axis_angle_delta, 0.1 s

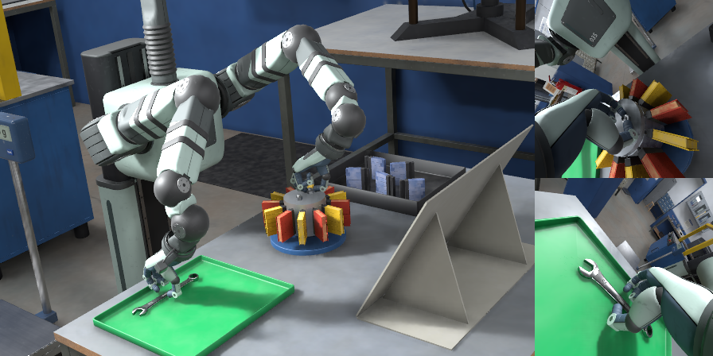R 355 -368 9, 1 1 -100, -100 4 -1, 15, tips 14 20 91, 14 59 91, 6 37 62, -8 34 55. L 460 4 103, -1 0 -100, 94 34 -1, 4, tips 15 -28 88, 15 -52 92, 6 -37 53, -8 -35 48. Base. Camera 1416 -1276 784, -60 71 -37, 79 61 -9

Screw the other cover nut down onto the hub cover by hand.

right position: 0.1 0.0 -0.8; rotation: -0.91 -0.40 -0.11 0.1; gripper: 1.5; thumb: 0.0 0.0 0.0; index: 0.0 0.0 0.0; middle: 0.0 0.0 0.0; ring: 0.0 0.0 -0.1
left position: 0.0 0.3 2.9; rotation: 0.02 0.02 1.00 2.7; gripper: 0.8; thumb: -0.1 0.4 0.1; index: 0.0 -0.3 0.0; middle: 0.0 0.0 0.0; ring: 0.0 -0.1 -0.1
